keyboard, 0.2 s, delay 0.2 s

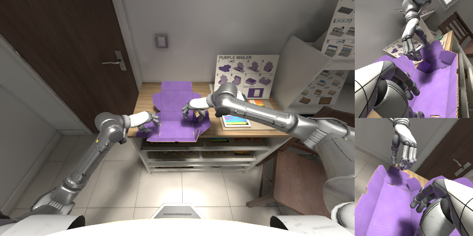R 83 536 447, -8 100 4, -93 -9 35, 57, tips 13 14 134, 25 87 135, 6 87 135, -12 88 131. L -130 559 401, 30 93 22, -77 37 -52, 30, tips 15 -26 134, 25 -73 136, 6 -73 135, -11 -73 131. Base. Head 0 50. Camera 1471, 0 77 64, 100 0 0

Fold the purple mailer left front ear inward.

R> a8 f41 q1 l1 z2 L> a8 f6 s29 i2 q7 l2 x5 thumb 1 5 2 index 0 -3 2 middle 0 0 1
